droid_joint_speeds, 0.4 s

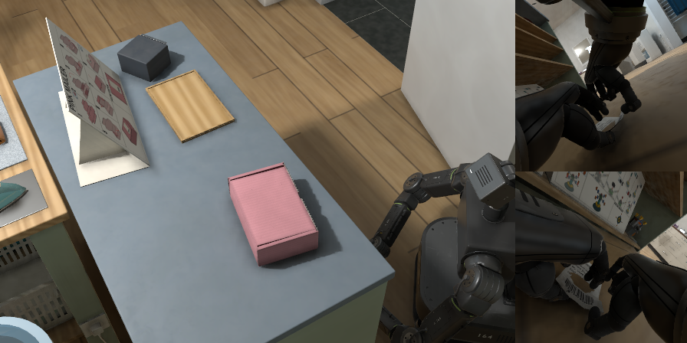R joints 36 29 -80 95 -10 -69 89, 506 -85 23, 23 -2 -97, 97 -10 23, 29, tips 13 11 90, 13 68 92, 5 37 63, -8 34 55, -18 33 50. L joints 27 21 -69 72 42 12 6, 498 -52 24, 34 -59 -73, -60 46 -65, 24, tips 11 -20 105, 20 -57 106, 5 -56 105, -8 -34 55, -18 -33 50. Torso joints 21. Base. Camera 454 1265 2089, 17 -64 -75, -98 -21 -5

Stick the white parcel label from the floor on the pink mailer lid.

[-0.06, 0.16, 0.01, 0.21, -0.03, -0.05, 0.01, 0.66, 0.002, -0.004, 0.002, 0.000, 0.000, 0.000, 0.000, 0.000, 0.000, 0.000, 0.000, 0.000, 0.000, 0.000, 0.000, -0.09, -0.05, 0.13, 0.02, -0.03, -0.06, -0.14, 0.73, 0.001, -0.003, 0.000, 0.000, 0.000, 0.000, 0.000, 0.000, 0.000, 0.000, 0.000, 0.000, 0.000, 0.000, 0.000, 0.000, 0.000, 0.000, 0.000]
